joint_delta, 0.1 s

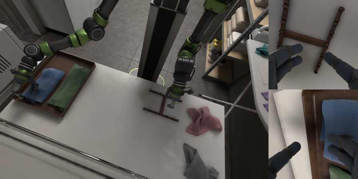R joints 39 34 57 66 -42 109, 725 -586 924, 57 1 -82, -82 -1 -57, 46, tips 0 -31 145, 12 32 146, -12 33 147. L joints -10 0 126 -15 -86 -162, 490 179 964, 4 1 -100, 98 21 4, 36, tips 0 27 145, 12 -26 146, -12 -26 146. Torso joints 649. Base. Camera 862 32 1628, -48 -8 -87, -32 94 9

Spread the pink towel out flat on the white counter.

R490453667355414671498t500500500i500498501m500497500 L500500500500500500501t500500501i500500500m500500500 B500500500
